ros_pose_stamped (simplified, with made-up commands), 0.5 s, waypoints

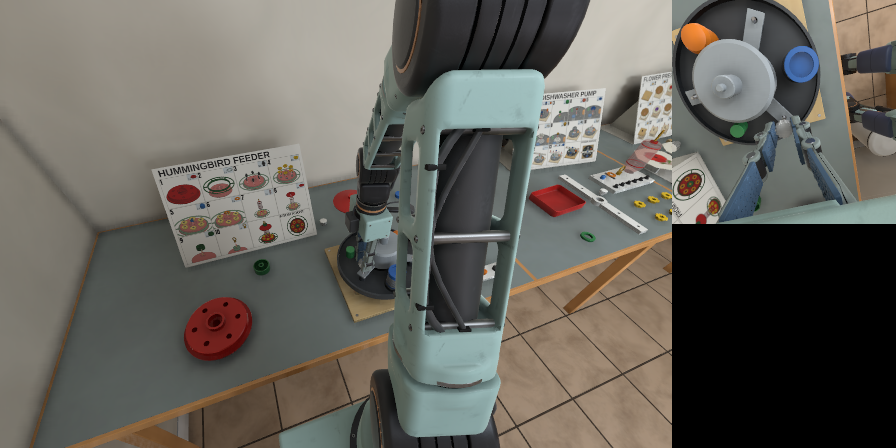R 406 -99 143, 0 1 -100, -100 -1 0, 23. Base. Camera -3 109 727, 67 -22 -71, -31 -95 0
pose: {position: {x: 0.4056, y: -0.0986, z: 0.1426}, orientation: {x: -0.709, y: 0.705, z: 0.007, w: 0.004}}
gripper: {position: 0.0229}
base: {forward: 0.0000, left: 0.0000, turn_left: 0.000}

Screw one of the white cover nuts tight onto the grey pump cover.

pose: {position: {x: 0.4053, y: -0.1001, z: 0.1362}, orientation: {x: -0.710, y: 0.705, z: 0.003, w: 0.001}}
gripper: {position: 0.0000}
